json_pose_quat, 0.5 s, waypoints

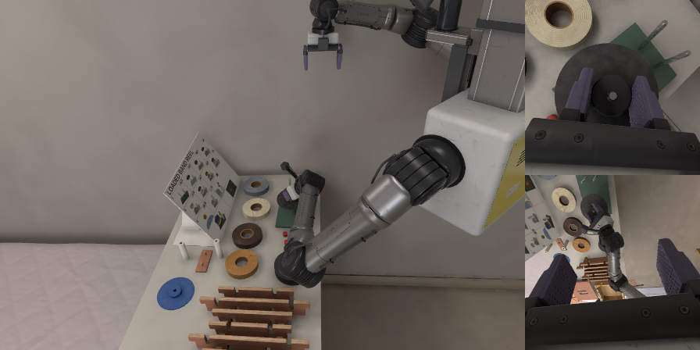R 546 29 574, 0 7 -100, -66 -75 -5, 94. L 544 197 122, 71 -3 -71, -5 -100 0, 43. Base. Camera -307 816 987, 70 -41 -59, -57 -81 -12
{"right": {"position": [0.546, 0.029, 0.574], "rotation": [0.030, -0.936, 0.351, 0.014], "gripper": 0.094}, "left": {"position": [0.544, 0.197, 0.122], "rotation": [0.009, 0.924, -0.021, 0.382], "gripper": 0.043}, "base": [0.000, 0.000, 0.000]}

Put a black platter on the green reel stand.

{"left": {"position": [0.544, 0.197, 0.067], "gripper": 0.029}}
